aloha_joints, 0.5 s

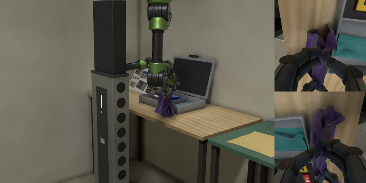R joints -39 -14 113 -20 -63 -135, 377 1 140, 0 17 -99, -100 -1 0, 0, tips 0 -6 144, 12 8 146, -12 8 147. L joints -24 -22 119 -12 -58 -150, 374 95 140, 1 -14 -99, 100 2 1, 0, tips 0 7 144, 12 -6 145, -12 -6 147. Torso joints 774. Base. Camera -1220 -1735 712, 59 78 -23, 80 -60 0
[-0.410, -0.379, 2.080, -0.206, -1.010, -2.615, 0.00, 0.000, 0.007, 0.144, 0.012, -0.006, 0.145, -0.012, -0.006, 0.147, -0.684, -0.239, 1.970, -0.346, -1.101, -2.348, 0.00, 0.000, -0.006, 0.144, 0.012, 0.008, 0.146, -0.012, 0.008, 0.147, 0.774, 0.000, 0.000, 0.000]

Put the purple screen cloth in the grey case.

[-0.308, -0.170, 1.827, -0.143, -0.948, -2.728, 0.00, 0.000, -0.017, 0.130, 0.012, 0.012, 0.136, -0.012, 0.016, 0.135, -0.521, -0.076, 1.725, -0.228, -0.946, -2.490, 0.00, 0.000, 0.018, 0.129, 0.012, -0.010, 0.136, -0.012, -0.015, 0.135, 0.774, 0.000, 0.000, 0.001]
